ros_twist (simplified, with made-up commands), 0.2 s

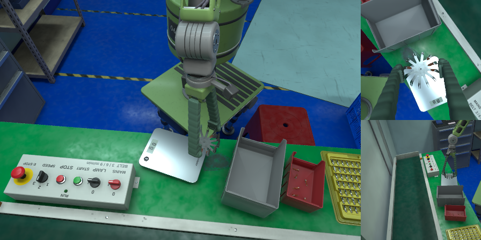R 495 409 184, 1 19 -98, 98 18 5, 91. Camera 815 625 813, -41 -41 -82, -71 70 0

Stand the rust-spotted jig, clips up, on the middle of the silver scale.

twist: {linear: {x: 0.097, y: -0.193, z: -0.035}, angular: {x: 0.00, y: 0.00, z: 0.00}}
gripper: {position: 0.082}
